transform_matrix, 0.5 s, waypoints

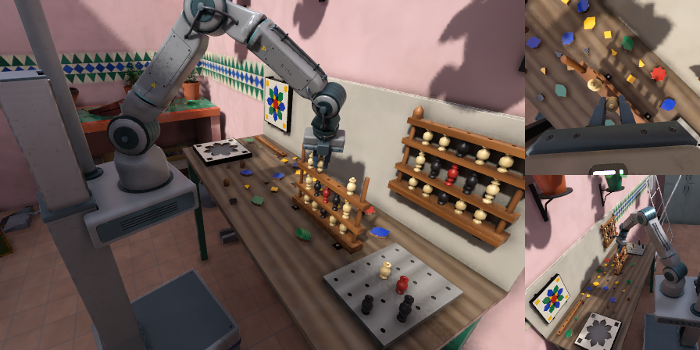R 487 -344 202, 27 21 -94, 62 -79 0, 21. Base. Camera -128 -800 564, 56 68 -48, 77 -64 1
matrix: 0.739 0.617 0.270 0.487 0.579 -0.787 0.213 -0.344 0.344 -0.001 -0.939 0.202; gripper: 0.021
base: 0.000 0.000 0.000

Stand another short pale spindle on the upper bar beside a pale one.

matrix: 0.738 0.617 0.273 0.487 0.580 -0.787 0.211 -0.343 0.345 0.003 -0.938 0.189; gripper: 0.000
